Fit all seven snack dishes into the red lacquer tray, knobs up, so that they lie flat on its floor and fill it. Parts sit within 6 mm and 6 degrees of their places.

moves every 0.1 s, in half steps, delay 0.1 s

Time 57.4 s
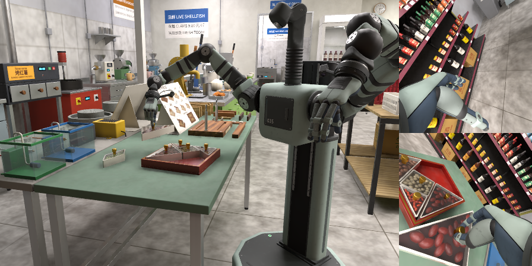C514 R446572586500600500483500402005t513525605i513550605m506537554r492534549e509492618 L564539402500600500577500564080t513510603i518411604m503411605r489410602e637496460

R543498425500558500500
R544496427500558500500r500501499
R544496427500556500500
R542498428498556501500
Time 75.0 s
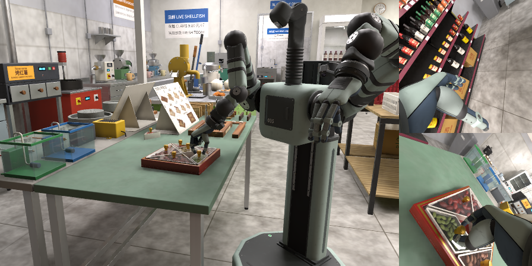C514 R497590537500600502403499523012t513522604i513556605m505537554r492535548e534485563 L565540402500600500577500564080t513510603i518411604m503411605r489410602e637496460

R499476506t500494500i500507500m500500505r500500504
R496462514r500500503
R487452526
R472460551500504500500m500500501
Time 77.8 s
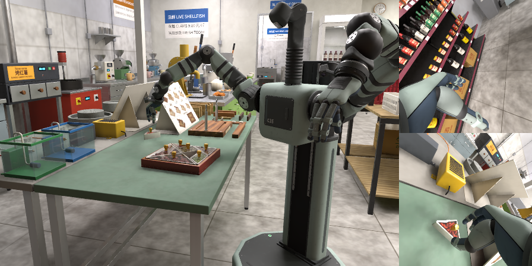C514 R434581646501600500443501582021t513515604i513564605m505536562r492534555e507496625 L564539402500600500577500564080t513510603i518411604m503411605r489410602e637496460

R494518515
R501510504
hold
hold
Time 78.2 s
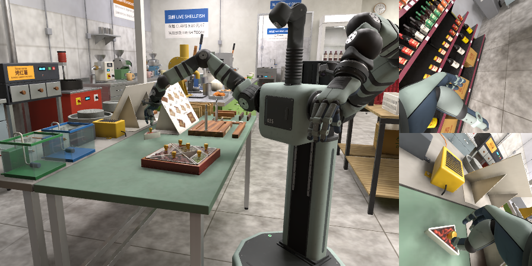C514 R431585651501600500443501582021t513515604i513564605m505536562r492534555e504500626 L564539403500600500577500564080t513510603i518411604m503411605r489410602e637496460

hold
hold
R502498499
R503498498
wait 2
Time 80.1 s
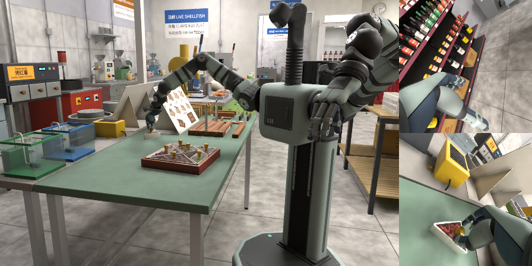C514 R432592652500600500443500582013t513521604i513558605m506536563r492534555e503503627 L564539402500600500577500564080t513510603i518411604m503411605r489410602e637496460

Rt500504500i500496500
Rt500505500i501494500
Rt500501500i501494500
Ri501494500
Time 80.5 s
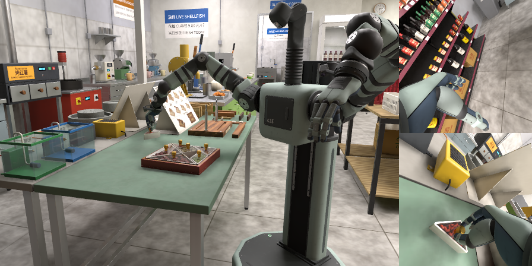C514 R432592652500600500443500582007t513525605i513553606m506536563r492534556e503503627 L564539402500600500577500564080t513510603i518411604m503411605r489410602e637496460

Rt500504499i500496499m500500499r500500499
Rt501510497i501493497m500500498r500500498
Rt501515496i501490496m500500497r500500497
R503494500m500500497
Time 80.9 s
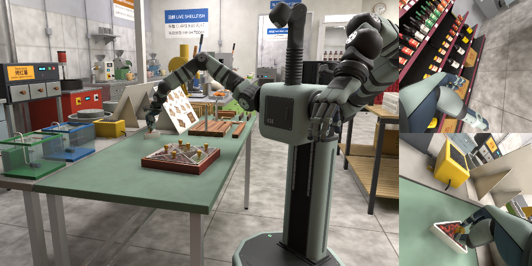C514 R432592652500600500443500582005t513525605i513551605m506536562r492534554e503503627 L564539403500600500577500564080t513510603i518411604m503411605r489410602e637496460

R503482500i502489496m500500497r500500498
R503462500m500500497r500500498
R503438500r500500498
R512424486m500500497r500500498
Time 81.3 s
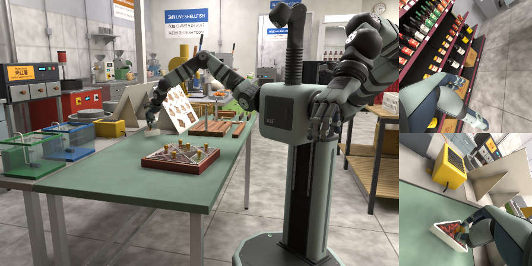C514 R432587652500600500443500582004t512527605i513551605m506536558r492534552e504501627 L564539403500600500577500564080t513510603i518411604m503411605r489410602e637496460

R524422460500496500500
R538438436502492499500t502512496m500500497r500500498
R548464419502488499500
R551484410500486500500
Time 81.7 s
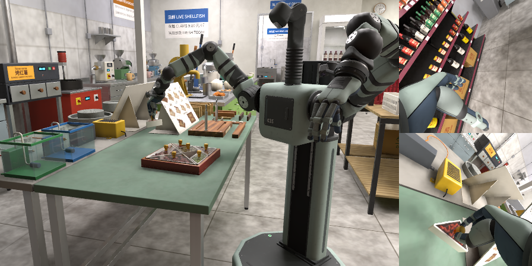C514 R437573641500600500440500580004t513527604i513552605m506536555r492534550e512491624 L564539403500600500577500564080t513510603i518411604m503411605r489410602e637496460

R553496409500486500500m500501499r500501498e528474483
R553498409500486500500
R552500408500486500500
R552498408500486500500
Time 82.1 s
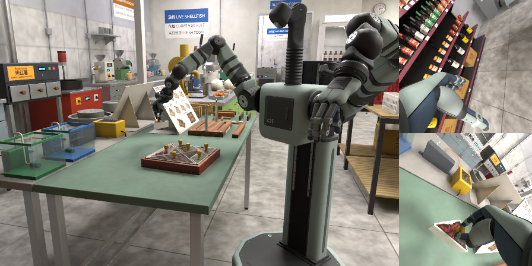C514 R448572621499600500432500573005t513527604i513552605m506537553r492535548e518485620 L564539403500600500577500564080t513510603i518411604m503411605r489410602e637496460

R552500408500486500500m500501499r500501499
R552500408499484498500
R553500409499484498500
R551498410500486500500
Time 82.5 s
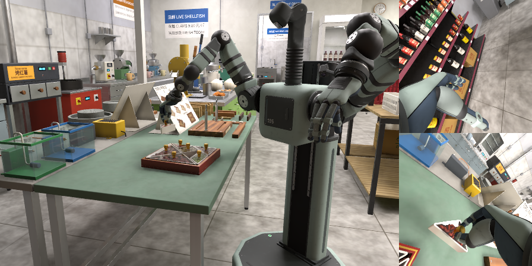C514 R459572600500600500424500565005t513527604i513552605m506538553r492536547e523480611 L564540402500600500577500564080t513510603i518411604m503411605r489410602e637496460

R553500409500486500500e513490452
R553500409499486498500
R551500410499486498500
R552500408500484500500
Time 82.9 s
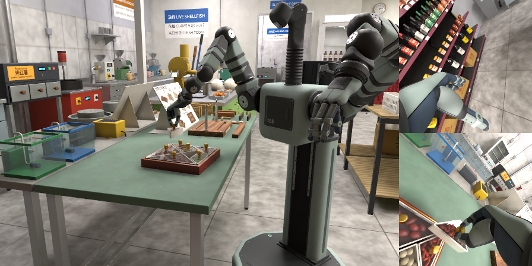C514 R470572580499600500418499557005t513527604i513552605m506538553r492536546e526477601 L564540402500600500577500564080t513510603i518411604m503411605r489410602e637496460

R553500409500484500500
R553502409499486498500
R551502410499488498500
R544512421499492498500
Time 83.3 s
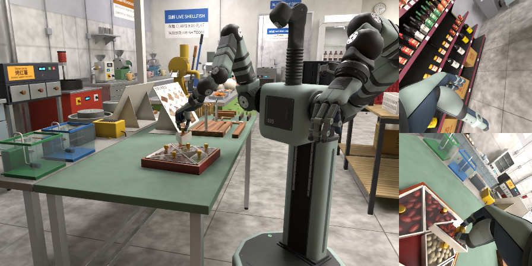C514 R481572560499600500412499547005t513527604i513552605m506538553r492536546e532476588 L565540402500600500577500564080t513510603i518411604m503411605r489410602e637496460

R537526437499496498500
R522532460
R509530485500498500500
R502520499
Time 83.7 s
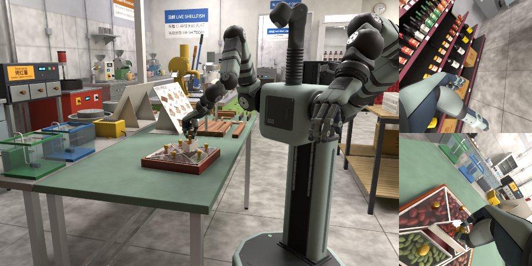C514 R488578547500600500410500545005t513527604i513552605m506538553r492536546e534479576 L565540402500600500577500564080t513510603i518411604m503411605r489410602e637496460

hold
hold
hold
hold
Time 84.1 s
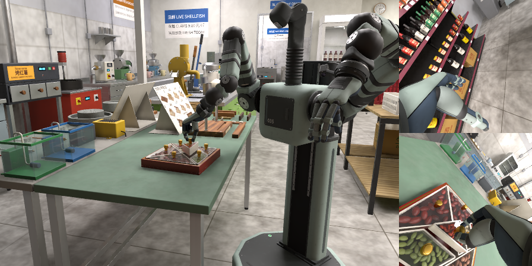C514 R488580547500600500410499544005t513527604i513552605m506538553r492536546e533480574 L565539402500600500577500564080t513510603i518411604m503411605r489410602e637496460

hold
hold
R499500506
hold
hold
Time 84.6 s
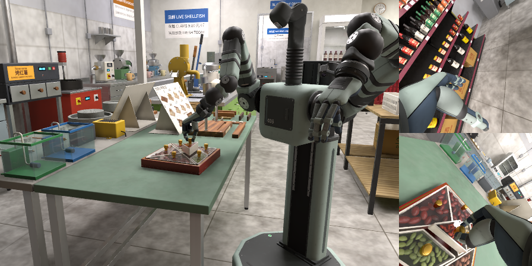C514 R488580548500600500410499544005t513527604i513552605m506538553r492536546e533480574 L565540402500600500577500564080t513510603i518411604m503411605r489410602e637496460

R500498503
hold
hold
R501500502498502501500
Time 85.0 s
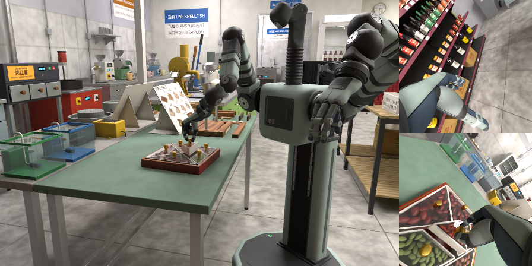C514 R488580548500600500410500544005t513527604i513552605m506538553r492536546e533480574 L565540402500600500577500564080t513510603i518411604m503411605r489410602e637496460

R503502500498504501500
R504504502500504500500
R502504503500504500500
R501506502
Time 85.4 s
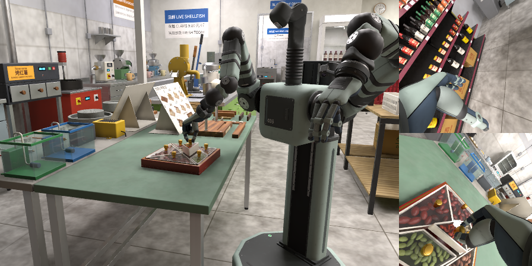C514 R488581548499600500411499546005t513527604i513552605m506538553r492536546e533480573 L565540402500600500577500564080t513510603i518411604m503411605r489410602e637496460

R501510502
R500510503
R501510504
R502508503
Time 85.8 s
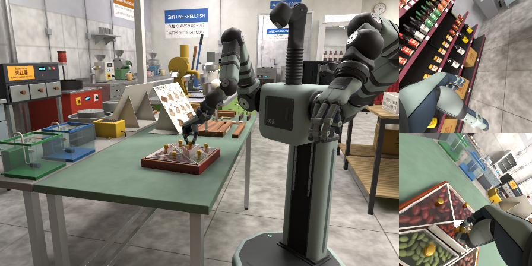C514 R488583548499600500412499547005t513527604i513552605m506538553r492536546e532481571 L565540402500600500577500564080t513510603i518411604m503411605r489410602e637496460

R502508503
R500508503
R500510503
R501508502
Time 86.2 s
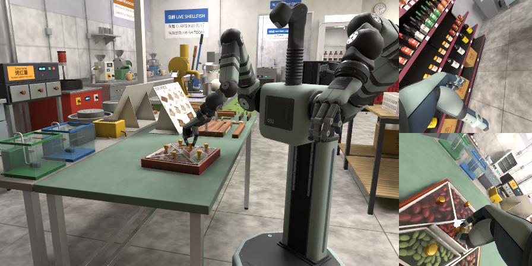C514 R488585548499600500412499547005t513527604i513552605m506538553r492536546e531482570 L565540402500600500577500564080t513510603i518411604m503411605r489410602e637496460

R502508503
R501508504
R501510504
R501510504
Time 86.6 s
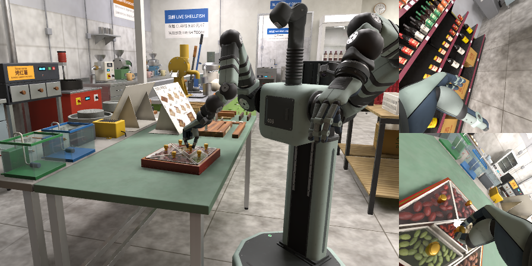C514 R488587548499600500412499547005t513527604i513552605m506538553r492536546e530483569 L565540402500600500577500564080t513510603i518411604m503411605r489410602e637496460

R501508502
R501508502
R501508502
hold
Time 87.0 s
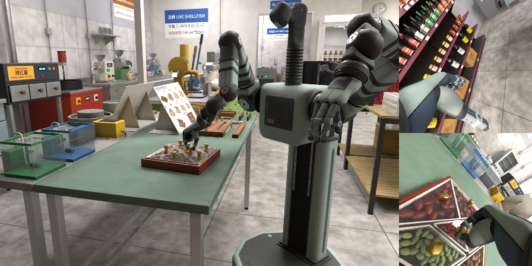C514 R488589548499600500412499547005t513527604i513552605m506538553r492536546e529485568 L565540402500600500577500564080t513510603i518411604m503411605r489410602e637496460

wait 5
R502502503
hold
hold
hold
Rt501506499i501494499
Rt500499500i500499500
Ri500501500
Rt500499500
Ri500501500
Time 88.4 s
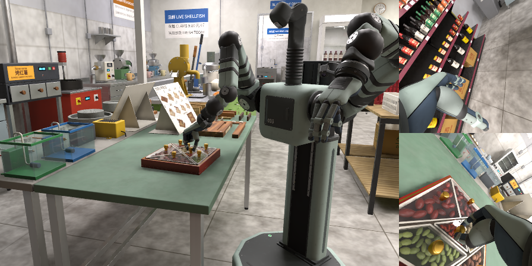C514 R488590548499600500412499547007t513526604i513553606m506538552r492536546e529485567 L565540402500600500577500564080t513510603i518411604m503411605r489410602e637496460

Rt500499500
Rt500495500i500504500
Rt500496500i500505499
Ri500503500m500499501r500499501
Rm500499505r500499504
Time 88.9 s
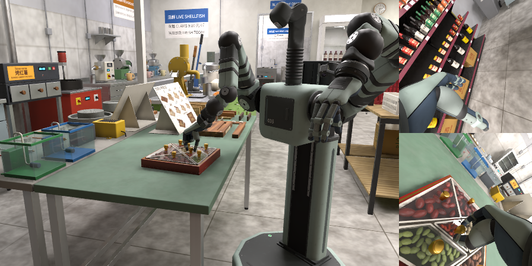C514 R489590548499600500412499547013t513522604i513557605m506538552r492536546e529485567 L565540402500600500577500564080t513510603i518411604m503411605r489410602e637496460

R500494503t500497500i500502500m500498506r500499504
R500486503t500494500i500505500m500499506r500499505
R498470504t500494500m499500505r500499505
R497452505
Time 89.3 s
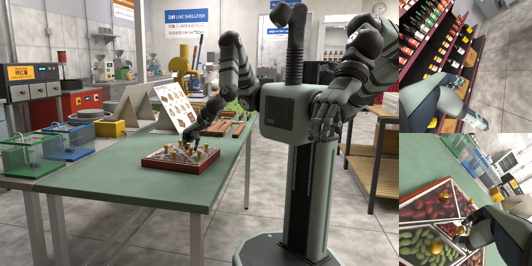C514 R488589548499600500412499547016t513519604i513560605m506536558r492534551e529484568 L565540402500600500577500564080t513510603i518411604m503411605r489410602e637496460

R484440512m500500502r500500503e511476542
R463434527m500500501
R445438536m500500501
R436444541
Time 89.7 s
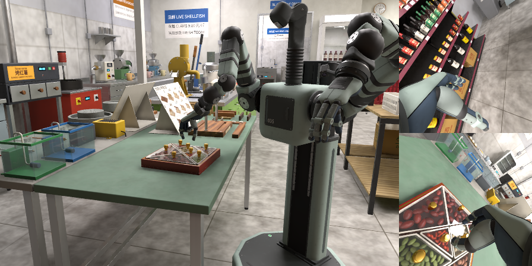C514 R484577551499600500412499547022t513515604i513563606m505536562r492534555e532479577 L565539402500600500577500564080t513510603i518411604m503411605r489410602e637496460

R434448545
R434450545502500499500
R438454541
R446460535500502500500
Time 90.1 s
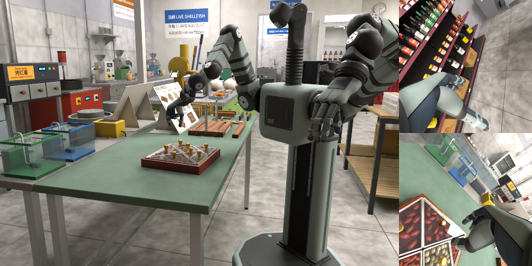C514 R470565560500600500412500547022t513515604i513563606m505537562r492534555e531477588 L565540402500600500577500564080t513510603i518411604m503411605r489410602e637496460

R461472528
R475480520
R486488511
hold
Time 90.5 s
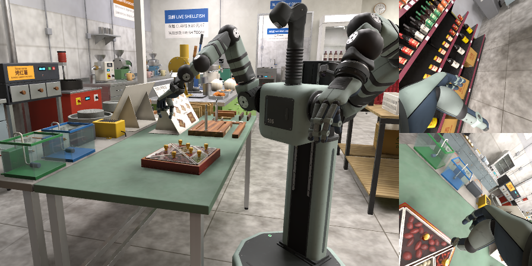C514 R461559566500600501412500547022t513515604i513563606m505537562r492534555e530477591 L565540402500600500577500564080t513510603i518411604m503411605r489410602e637496460

hold
hold
hold
hold
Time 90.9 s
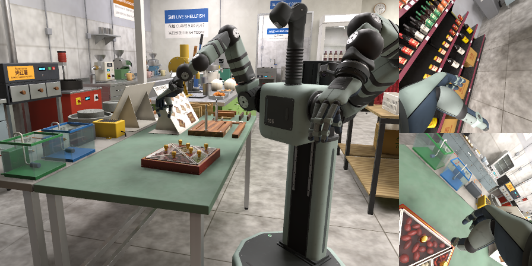C514 R460558566500600501412500547022t513515604i513563606m505537562r492534555e529477592 L565540402500600500577500564080t513510603i518411604m503411605r489410602e637496460

hold
hold
hold
hold
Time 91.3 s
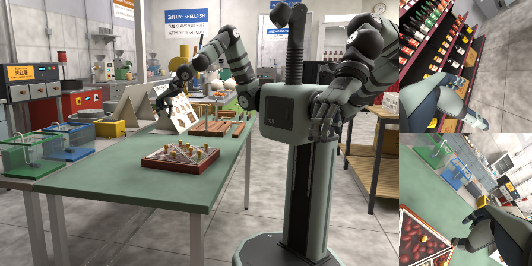C514 R460558566500600501412500547022t513515604i513563606m505537562r492534555e529477592 L565540402500600500577500564080t513510603i518411604m503411605r489410602e637496460

done
